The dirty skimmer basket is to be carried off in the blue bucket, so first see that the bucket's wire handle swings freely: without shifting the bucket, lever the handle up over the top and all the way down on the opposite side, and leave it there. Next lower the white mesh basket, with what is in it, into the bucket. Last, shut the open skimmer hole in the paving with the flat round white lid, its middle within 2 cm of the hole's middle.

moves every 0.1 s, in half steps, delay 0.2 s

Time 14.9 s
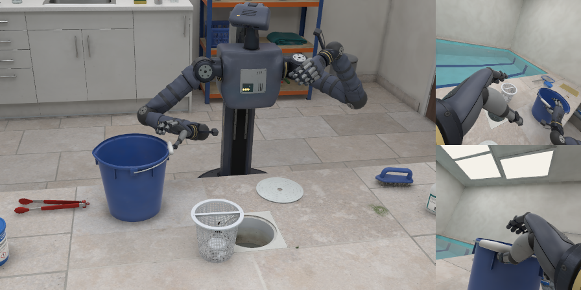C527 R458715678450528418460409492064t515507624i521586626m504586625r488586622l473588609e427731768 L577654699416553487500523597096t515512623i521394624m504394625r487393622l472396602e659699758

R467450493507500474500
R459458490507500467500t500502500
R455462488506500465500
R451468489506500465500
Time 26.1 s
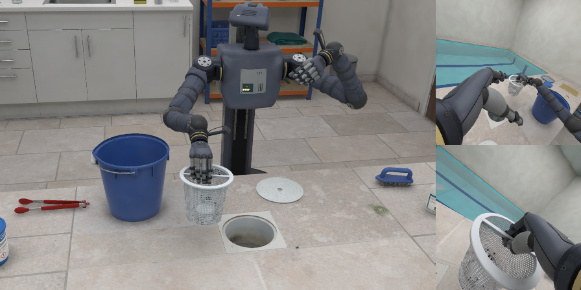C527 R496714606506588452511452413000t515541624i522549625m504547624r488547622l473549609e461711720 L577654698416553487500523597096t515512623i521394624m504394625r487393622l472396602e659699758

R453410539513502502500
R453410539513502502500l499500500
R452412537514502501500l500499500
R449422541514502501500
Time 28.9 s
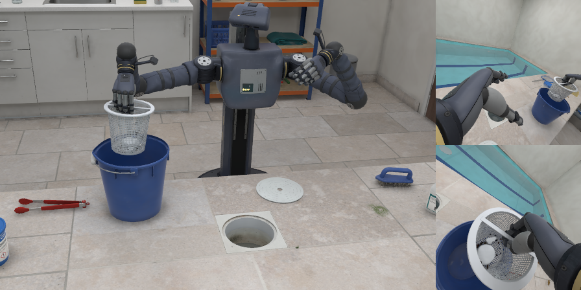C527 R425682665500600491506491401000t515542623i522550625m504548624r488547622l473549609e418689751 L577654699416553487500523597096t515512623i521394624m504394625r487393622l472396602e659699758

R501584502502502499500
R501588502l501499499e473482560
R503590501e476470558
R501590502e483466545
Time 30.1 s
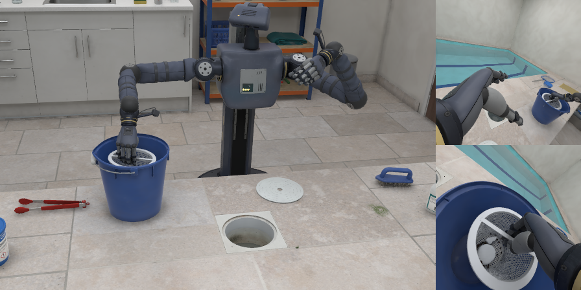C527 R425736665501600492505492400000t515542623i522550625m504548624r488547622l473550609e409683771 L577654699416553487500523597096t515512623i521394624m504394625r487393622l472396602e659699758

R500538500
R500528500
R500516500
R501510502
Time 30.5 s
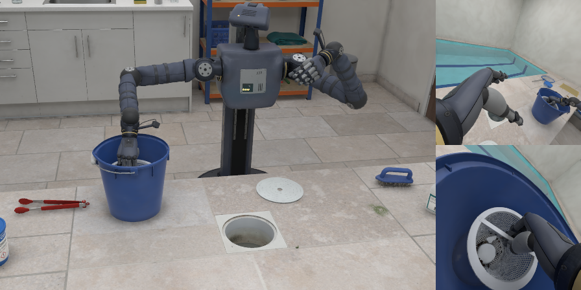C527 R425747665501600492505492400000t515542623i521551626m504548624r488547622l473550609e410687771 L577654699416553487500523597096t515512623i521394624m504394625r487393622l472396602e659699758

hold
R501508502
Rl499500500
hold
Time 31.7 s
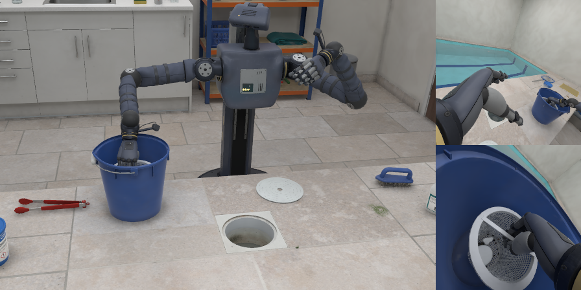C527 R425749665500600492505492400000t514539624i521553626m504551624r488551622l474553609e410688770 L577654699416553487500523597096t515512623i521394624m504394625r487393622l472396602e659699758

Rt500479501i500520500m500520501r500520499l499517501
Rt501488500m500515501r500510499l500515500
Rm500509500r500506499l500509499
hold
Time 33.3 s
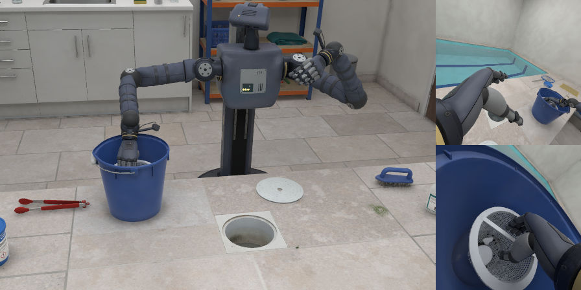C527 R425749665500600492505492400052t515513625i521580626m504580625r487581622l472583609e410688770 L577654699416553487500523597096t515512623i521394624m504394625r487393622l472396602e659699758

R501458502
R500440500
R500424500
R500408500
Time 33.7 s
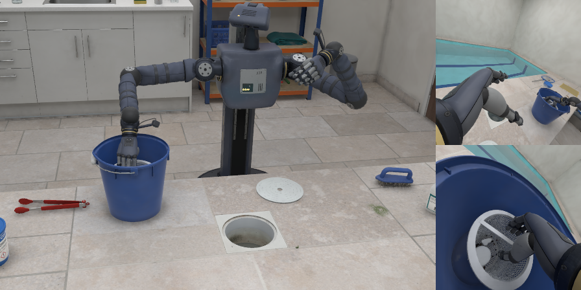C527 R425744665500600492505492400052t515513625i521580626m504580625r487581622l472583609e409686771 L577654699416553487500523597096t515512623i521394624m504394625r487393622l472396602e659699758

R502396499
R512400501497498499500
R527410499495496498500
R552428500490494498500
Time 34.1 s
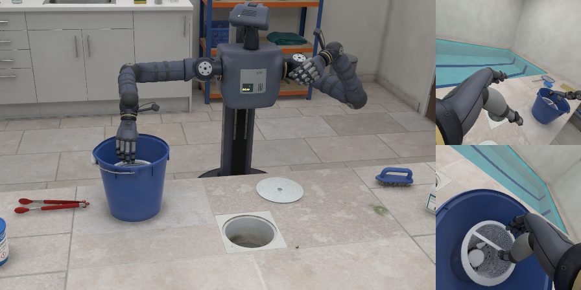C527 R425725665500600491505491400052t515513625i521580626m504580625r487581622l472583609e409683772 L577654699416553487500523597096t515512623i521394624m504394625r487393622l472396602e659699758

R575446501485492497500
R591456501480492497500
R598458502479490495500
R601460503479490495500
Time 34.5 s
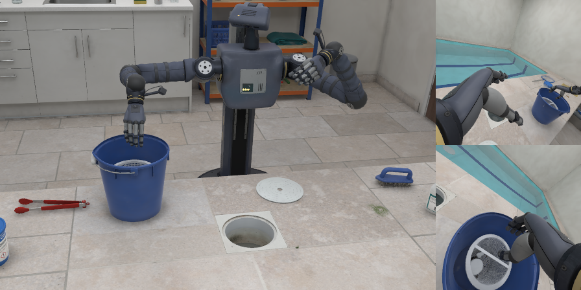C527 R435710664502599484509484402052t515513625i521580626m504580625r487581622l472583609e409683771 L577654699416553487500523597096t515512623i521394624m504394625r487393622l472396602e659699758

R599460504479490495500
R599460507479490495500
R597458508479488495500
R597458508479488495500
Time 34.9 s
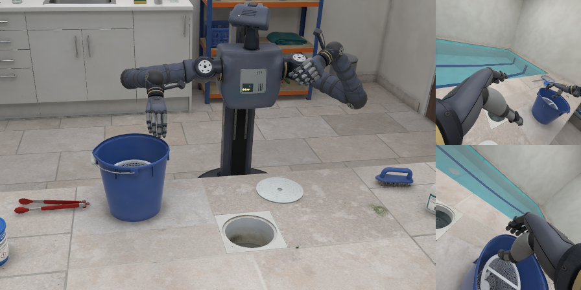C527 R456701664506595470515469406052t515513625i521580626m504580625r487581622l472583609e411688767 L577654699416553487500523597096t515512623i521394624m504394625r487393622l472396602e659699758

R598458509479490495500
R597456512479490495500
R596456515480490497500
R594458516480490497500
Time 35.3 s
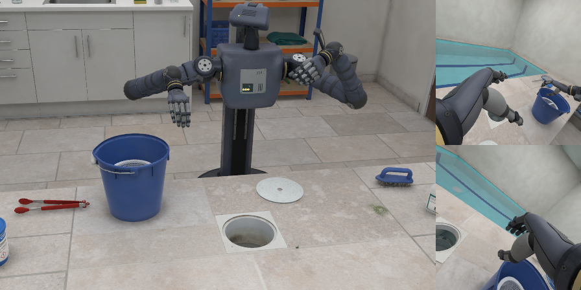C527 R477691665512589456520454413052t515513625i521580626m504580625r487581622l472583609e416698757 L577654699416553487500523597096t515512623i521394624m504394625r487393622l472396602e659699758

R594464516482490496500
R585488520489490497500
R577516525496492502500
R567548528505492504500
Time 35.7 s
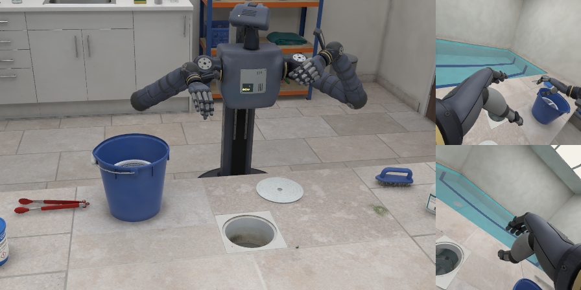C527 R498682668517582445525442422052t515513625i521580626m504580625r487581622l472583609e425704745 L577654699416553487499523597096t515512623i521394624m504394625r487393622l472396602e659699758

R562572531510492506500
R559584530514494506500
R560586527515494508500
R559586525515492508500
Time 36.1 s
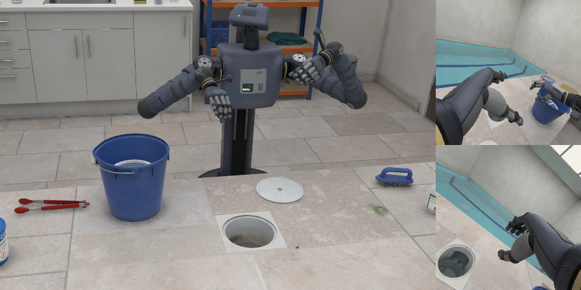C527 R513691673519583447531444423052t515513625i521580626m504580625r487581622l472583609e433710739 L577654699416553487500523597096t515512623i521394624m504394625r487393622l472396602e659699758

R559584525515492508500
R559582530515494508500
R557582535514494509500
R556582541514494509500e534534496
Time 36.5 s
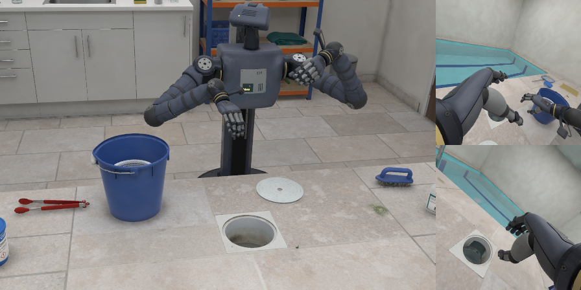C527 R526709679516589458538455419052t515513625i521580626m504580625r487581622l472583609e440718736 L577654699416553487500523597096t515512623i521394624m504394625r487393622l472396602e659699758

R553582544515492508500
R549580546514492506500
R548580552514494506500
R549580551515494508500
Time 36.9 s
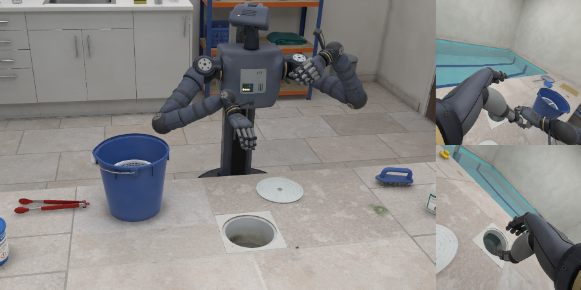C527 R538727688513594468544466417052t515513625i521580626m504580625r487581622l472583609e449726735 L577654699416553487500523597096t515512623i521394624m504394625r487393622l472396602e659699758

R550580548515492508500
R551582545515492508500
R551580545515494508500
R552580547515494508500e546530510
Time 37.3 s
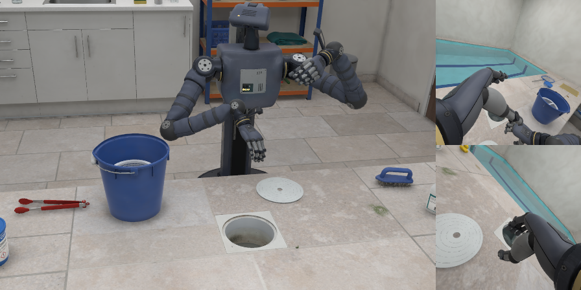C527 R548745699509597480550478416052t515513625i521580626m504580625r487581622l472583609e457734737 L577654699416553487500523597096t515512623i521394624m504394625r487393622l472396602e659699758

R552580547515492508500
R551578545515492508500
R548572543514494509500
R536556533510494506500
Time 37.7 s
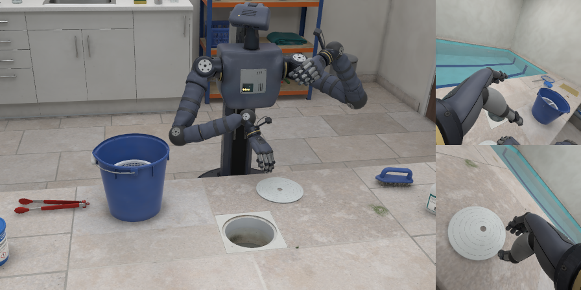C527 R559762709504600491555490417052t515513625i521580626m504580625r487581621l472583609e466741739 L577654699416553487500523597096t515512623i521394624m504394625r487393622l472396602e659699758

R523536522506496503500
R510516511
hold
hold
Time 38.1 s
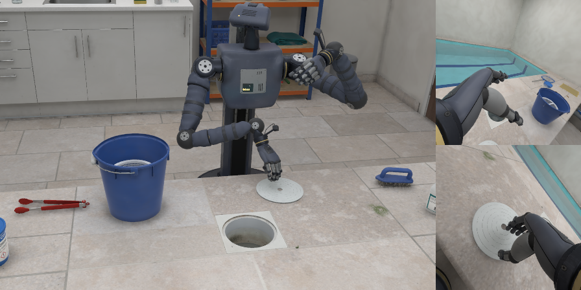C527 R567774716500600499558500419052t515513625i521580626m504580625r487581622l472583609e474746742 L577654699416553487500523597096t515512623i521394624m504394625r487393622l472396602e659699758

R500500500
hold
Rt499498500i499504500m500495498r500499500
Rt500490501i498512501m501482489r500487496l501493500
Rt500481500i496519500m502469471r501469480l504471493
Rt500479498i495519497m502471459r502462456l507457472
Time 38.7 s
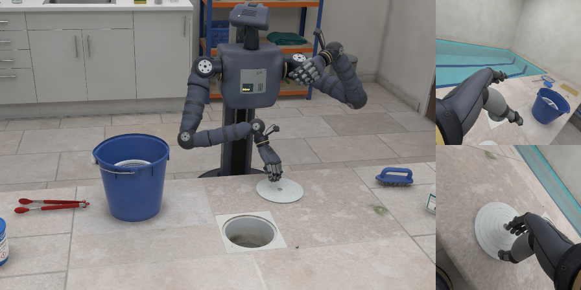C527 R567775716500600499558500419053t515512625i520583626m504577624r487580621l472583609e474746742 L577654699416553487500523597096t515512623i521394624m504394625r487393622l472396602e659699758

Rt500485498m502485466r502476453l505466458
Ri498505498m501495481l501487462
Rm500499492l500499482
Rr500501497l501501495
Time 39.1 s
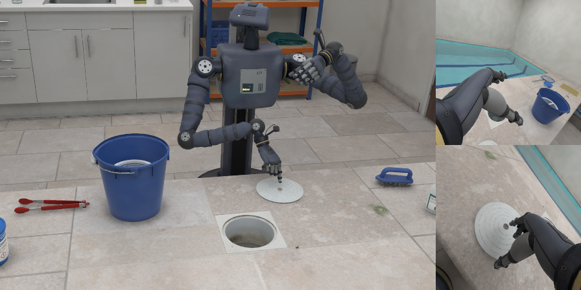C527 R567775716500600499558500419069t515489623i515601625m506544580r490540573l479537573e474746742 L577654699416553487500523597096t515512623i521394624m504394625r487393622l472396602e659699758

R500502500m500500498r500500498l501501498
R499518498503500501500l501500498
R501534497505500502500
R501538497505500502500l500500499
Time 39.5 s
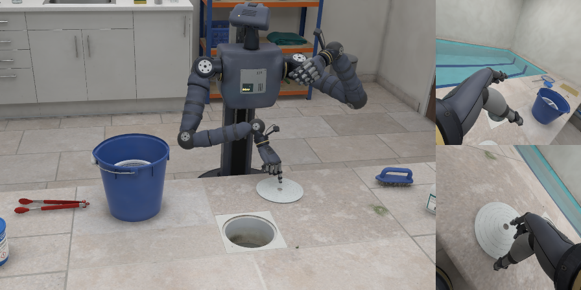C527 R567775716500600500558500419071t515488623i515604624m506544575r490540567l479538562e474746742 L577654699416553487500523597096t515512623i521394624m504394625r487393622l472396602e659699758

R500530500
R500520504
R498512510l500501499
R495504525e492502506
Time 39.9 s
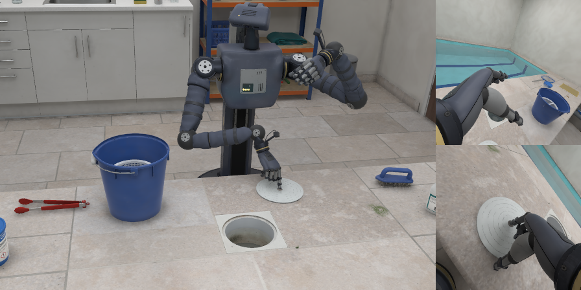C527 R567783716498600503558503419071t515488623i515604624m506544574r490540566l479538561e474748744 L577654699416553487500523597096t515512623i521394624m504394625r487393622l472396602e659699758

R491500543e488506511
R488500554
R487500557
R488502558i501501500
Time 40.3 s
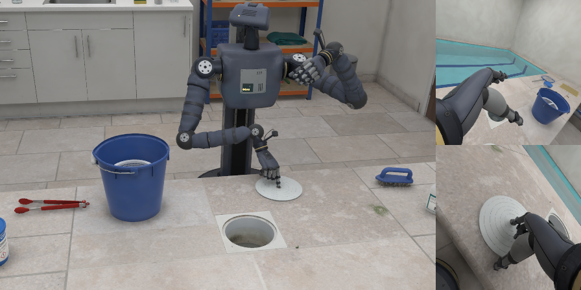C527 R566784723499600502558503419072t515488623i515605624m506544574r490540566l478539560e473749746 L577654699416553487500523597096t515512623i521394624m504394625r487393622l472396602e659699758

R488502558
R490500550i501500500
R492502540499500498500
R494508523493500495500
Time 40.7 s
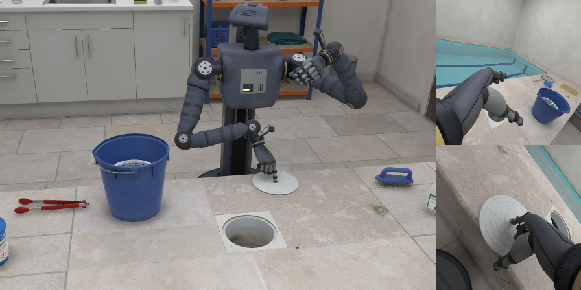C527 R564784735499600502558503419073t515488623i515607623m506544574r490540566l478539560e471752751 L577654699416553487500523597096t515512623i521394624m504394625r487393622l472396602e659699758

R495512512485500490500i501498501
R497514504483500489500i500498501e474500516
R497514504485500490500
R499508503492500493500i500496501
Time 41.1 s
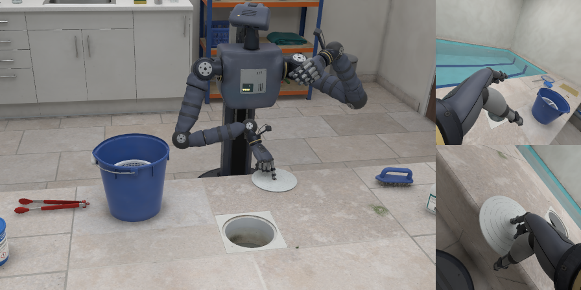C527 R563785739504600495558494419073t515488623i516608623m506544574r490540566l478539560e467753756 L577654699416553487500523597096t515512623i521394624m504394625r487393622l472396602e659699758

R499504503
hold
Ri500497501
hold
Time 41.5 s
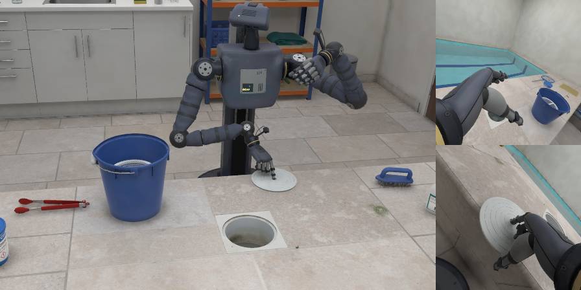C527 R563787739508599489558487419072t515488623i515606623m506544574r490540566l478539560e464753758 L577654699416553487500523597096t515512623i521394624m504394625r487393622l472396602e659699758

hold
Ri500496501
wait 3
Ri501494502
Ri501492502
Rt500502501i500490503
Rt500510502
Ri500494502
Ri500495501
Rt500503500i500496501
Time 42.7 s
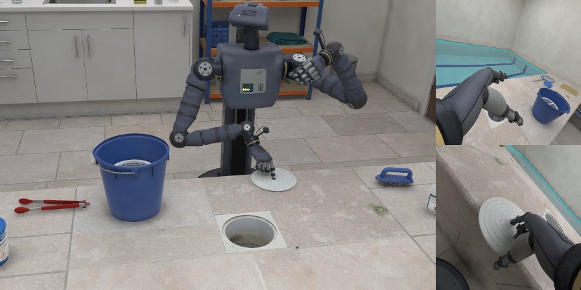C527 R563786739508599489558486419067t515491624i515603624m506544574r490540566l478539560e464753758 L577654699416553487500523597096t515512623i521394624m504394625r487393622l472396602e659699758

Rt500499500i500495502
Rt500509501i500484503m500500498r500500499l501500499
Rt500521501i500473503m500500497r500500497l501500497
Rt501528500i502466502m500500497
Ri502468502m500500497r500500497l501500497
